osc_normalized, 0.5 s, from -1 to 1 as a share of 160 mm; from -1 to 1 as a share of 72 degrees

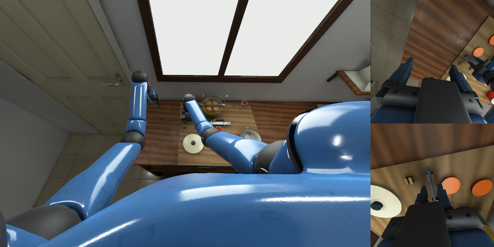R 595 -172 54, 0 0 -100, 96 -27 0, 28. L 634 74 246, 0 0 -100, 0 -100 0, 94. Base. Camera 94 -17 893, 48 -13 -87, -25 -97 0

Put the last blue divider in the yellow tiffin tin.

[0.000, 0.000, 0.000, 0.000, 0.000, 0.000, 1.00, 0.000, 0.000, 0.000, 0.000, 0.000, 0.000, -1.00, 0.000, 0.000, 0.000]
